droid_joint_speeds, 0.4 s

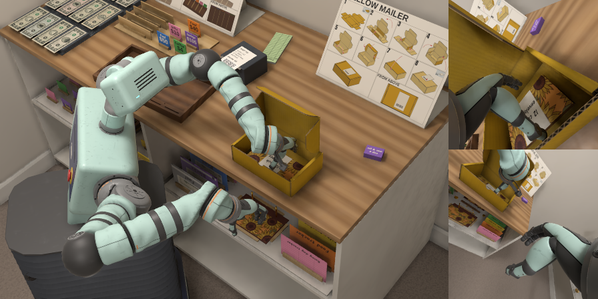R joints 77 138 -44 127 147 -59 10, 431 -353 970, -1 0 -100, 91 41 -1, 56, tips 13 5 104, 18 74 105, 3 73 105. L joints 136 15 -104 68 130 -114 148, 590 -50 844, -11 14 -98, -79 -61 0, 81, tips 13 15 101, 18 -93 102, 4 -94 104. Torso joints 86. Base. Camera 322 -1284 2230, 6 69 -72, 98 -16 -8

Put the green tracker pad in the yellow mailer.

[-0.01, -0.01, 0.01, 0.00, -0.01, 0.00, 0.01, 0.30, 0.000, 0.000, 0.000, 0.000, 0.000, 0.000, 0.000, 0.000, 0.000, 0.40, 0.19, 0.07, 0.40, 0.39, -0.18, 0.19, 0.00, 0.002, -0.008, 0.002, 0.000, 0.004, 0.003, 0.000, 0.005, 0.000, 0.000, 0.000, 0.000, 0.000]
